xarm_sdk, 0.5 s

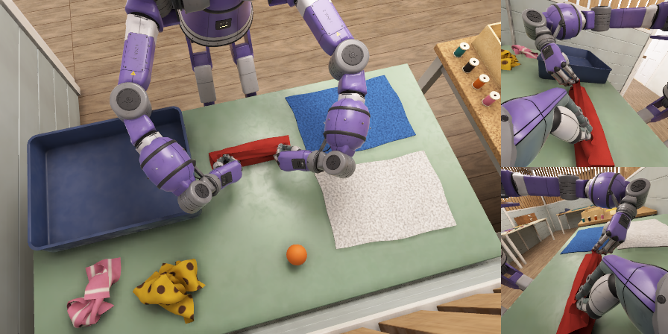R 467 -99 73, -70 1 -71, 6 100 -5, 0, tips 14 36 123, 21 46 124, 4 45 125, -13 47 122. L 473 87 70, -71 1 -71, -4 100 5, 0, tips 12 -41 125, 20 -50 125, 3 -50 127, -12 -47 122. Base. Camera 883 -133 1040, -36 10 -93, 25 97 1
right.set_servo_cartesian([467.2, -98.8, 73.0, -176.0, -44.6, 173.9])
right.set_gripper_position(0)
right.move_thumb(14.4, 35.9, 123.4)
right.move_index(21.2, 46.2, 124.2)
right.move_middle(4.2, 45.0, 124.7)
right.move_ring(-12.9, 47.2, 121.9)
left.set_servo_cartesian([472.6, 87.2, 69.7, 175.9, -44.9, -174.8])
left.set_gripper_position(0)
left.move_thumb(12.3, -41.3, 124.8)
left.move_index(20.5, -49.7, 125.3)
left.move_middle(2.5, -49.8, 126.7)
left.move_ring(-12.1, -47.4, 122.0)
base.move(0.0, 0.0, 0.0)

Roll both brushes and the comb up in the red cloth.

right.move_thumb(18.5, 64.7, 110.4)
right.move_index(18.5, 29.4, 115.3)
right.move_middle(5.1, 37.3, 120.0)
right.move_ring(-12.9, 47.1, 121.9)
left.set_servo_cartesian([472.7, 87.2, 69.7, 175.9, -44.9, -174.8])
left.move_thumb(19.4, -74.4, 108.1)
left.move_index(19.2, -31.5, 116.3)
left.move_middle(5.1, -37.4, 119.8)
left.move_ring(-12.1, -47.3, 122.0)
base.move(-0.2, 0.0, 0.0)
